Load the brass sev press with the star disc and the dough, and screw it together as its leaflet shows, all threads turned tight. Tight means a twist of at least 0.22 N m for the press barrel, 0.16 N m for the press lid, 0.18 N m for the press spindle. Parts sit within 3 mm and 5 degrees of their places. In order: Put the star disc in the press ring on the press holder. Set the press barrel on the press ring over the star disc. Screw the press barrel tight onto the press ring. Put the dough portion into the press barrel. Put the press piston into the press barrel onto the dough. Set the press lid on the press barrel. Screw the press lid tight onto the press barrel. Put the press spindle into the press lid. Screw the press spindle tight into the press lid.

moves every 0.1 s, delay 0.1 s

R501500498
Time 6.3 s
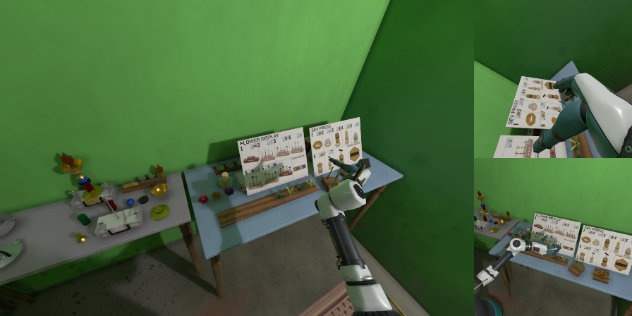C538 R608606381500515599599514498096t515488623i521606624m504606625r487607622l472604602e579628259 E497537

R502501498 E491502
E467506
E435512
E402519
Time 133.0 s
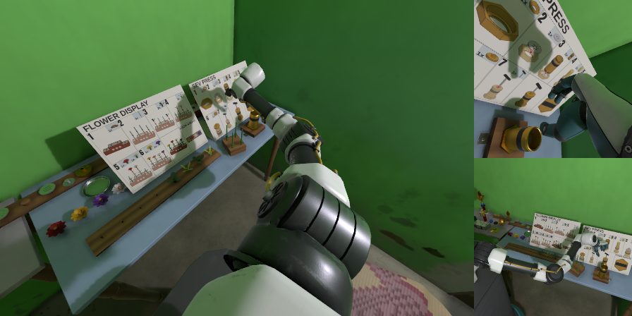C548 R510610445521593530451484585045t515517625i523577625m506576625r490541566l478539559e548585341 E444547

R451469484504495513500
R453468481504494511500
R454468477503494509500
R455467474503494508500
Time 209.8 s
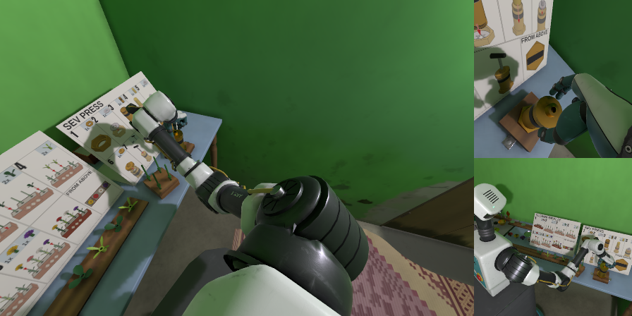C548 R442625392499600500498500600063t515508624i524586625m506586625r490540566l479539560e494613316 E444547

Rt500506500i500495500m500495500
R502501501501501500500t499500500i500495500m500495500
R502501501500502501500i500495500
R502501500500504500500t500507500i500498500m500498500
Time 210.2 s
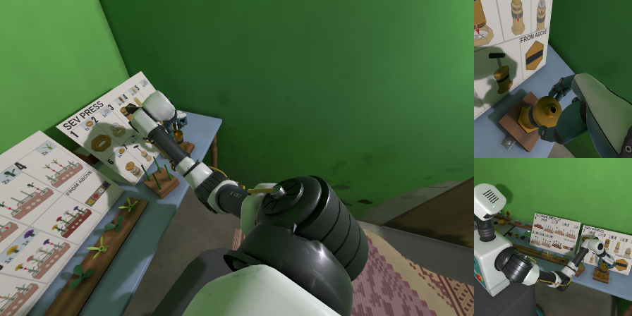C548 R442625392500600500499500600056t515511624i524581625m506581625r490540566l479539560e494613316 E444547

R502501500500511500500t501522498i499493500m500493499r500500498l500501498
R502501499500518500500t503535493i498487498m500487497r500500497l501500497
R502501500500521500500t504536492i498484498m499485496l501500497
R503502501500520500500t506536491i498481497m499481495r500500497l501500498
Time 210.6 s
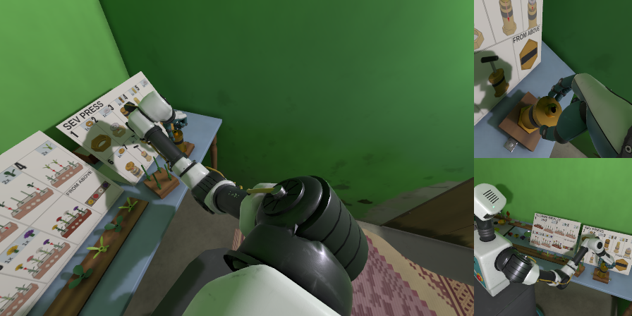C548 R442625392499600500513500599052t513513624i524580626m507580625r490540564l479540558e491612315 E444547

R504502501500515500500t509535491r500500497l500500498
R505502500500511500500t512535491m498480494l500500498
R503502500500497500500t514533492i496485497r500500497l500500498
R501505499t506530491i497486496m499482495l500501498
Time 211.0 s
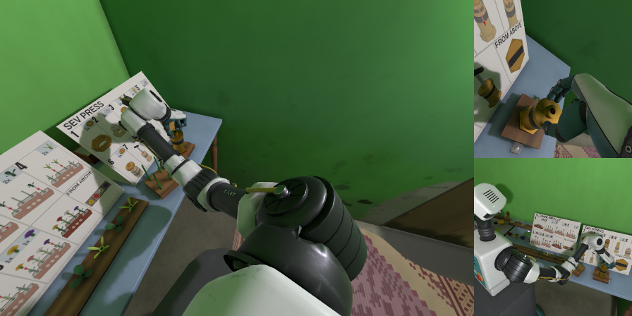C548 R442623393499600501533500595040t512520623i525573625m507577625r490540561l479539555e486609316 E444547

Rt506532490i498485496r500501497l500501498
hold
Rm499482495r500501498l500501498
R502505500500501500500
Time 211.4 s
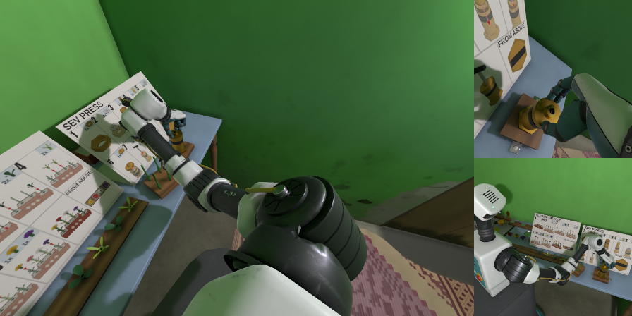C548 R441623393499600500527500596040t514520624i524573625m507577625r490541558l479540553e487609316 E444547

R503505499499504499500
R503505499499506499500r500501499l500501499
R503505499499507499500
R504505499499507499500
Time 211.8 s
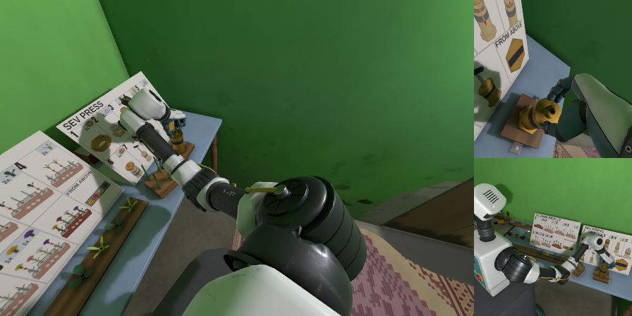C548 R441623393500600500532500595040t512520624i524573625m507577625r490541557l478541551e486609316 E444547

R504505499499508499500
R504505498499508500500
R505505498499506500500
R505505498498505500500
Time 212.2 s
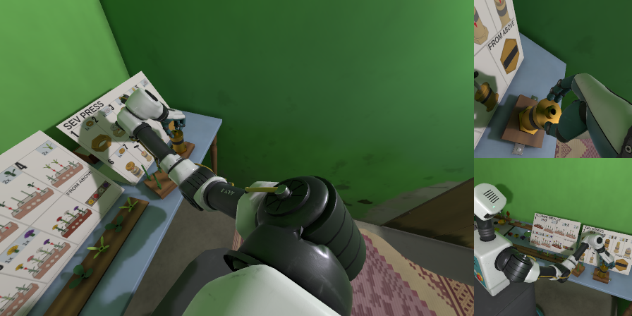C548 R441623393500600501540499592039t508521623i525572625m508577625r490542556l478542551e484607315 E444547

R502500500500500500500
hold
hold
hold
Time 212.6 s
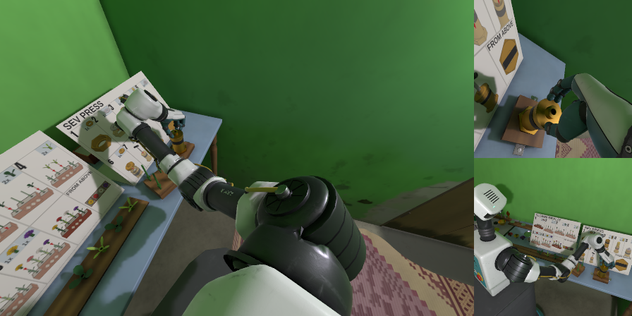C548 R441623393500600502540498592039t508521623i525572625m507577625r490542556l478542551e484607315 E444547

hold
R505501499499504500500
R507500499498506501500
R507500499498506501500
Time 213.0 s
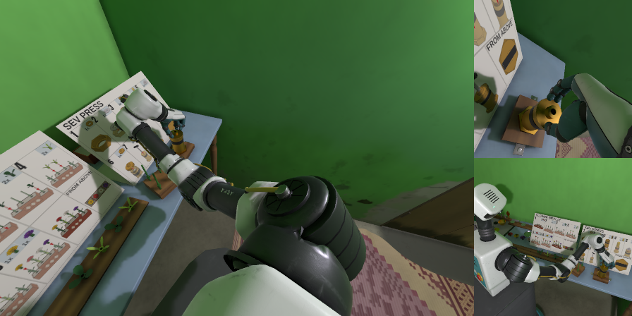C548 R441623392500600501542499591039t507521623i525572625m508577625r490542556l478542551e484607315 E444547

R501500499500498500500
hold
R501501500500499500500
hold
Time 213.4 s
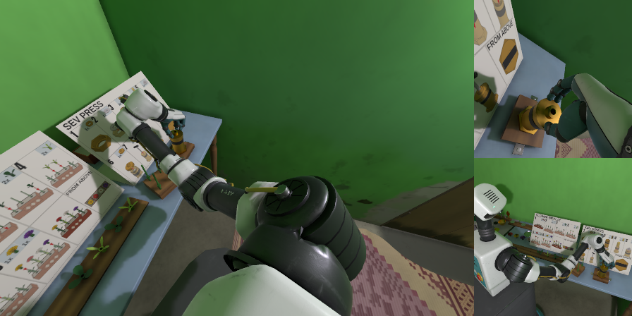C548 R441623392500600502540498592040t508520623i525572625m507577626r490542556l478542551e484607315 E444547

hold
R504501500499504500500
R506500499498507501500
R506500499498509500500
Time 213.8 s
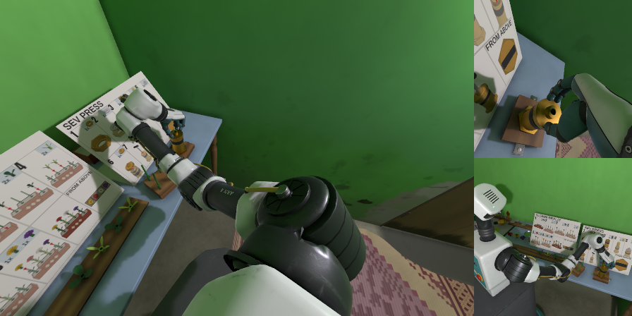C548 R441623393500600501542499591040t508520623i525572625m507577626r490542556l478542551e483607315 E444547

R502500499500499500500
hold
hold
hold
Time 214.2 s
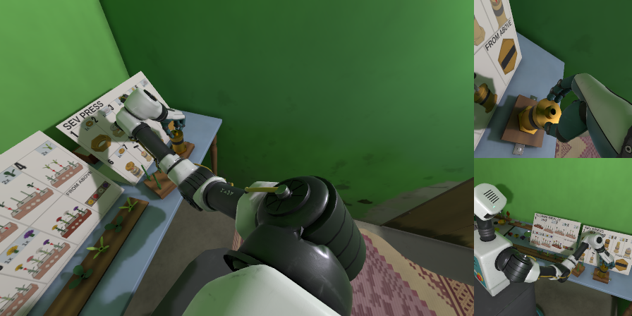C548 R441623392500600502542498591040t508520623i525572625m507577626r490542556l478542551e484607315 E444547

hold
R503501500499504500500
R505500500498506501500
R505500500498506501500
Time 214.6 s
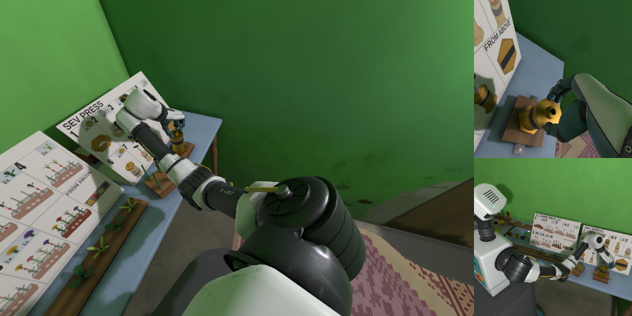C548 R441623392500600501543499590039t507520623i525572625m507577626r490542556l478542551e483607315 E444547

R502500500500499500500
hold
hold
hold
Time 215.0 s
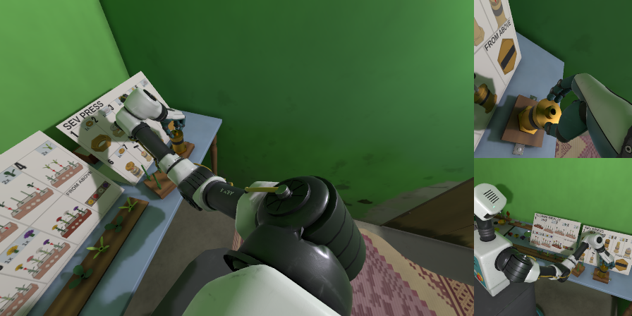C548 R441623392500600501542499591039t508520623i525572625m507577626r490542556l478542551e483607315 E444547

hold
R504500499t510532490r499501500
R506500499499501501500t509523494i498492498m499487496r499500501l500499501
R506500499498499501500t508504500i499504500m499499499r500499504l501499503
R505499499499497500500t507488501i500514501m499509500r500498508l501497506
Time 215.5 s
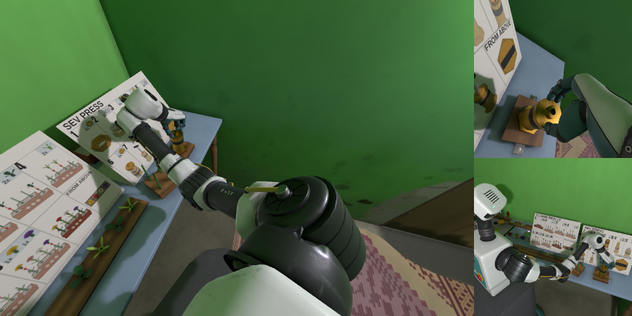C548 R442623392500600501542499591040t508520623i525572625m507577626r490542557l478541551e484607315 E444547

R504500499499489500500t506485501i500516501m499511500r500499505l501498505
R502501501499480500500t502484500i500512500m500510500l500499503
R501502501500471500500t501493500i499504500r500500502l500500502
R501501501500465500500t500499500
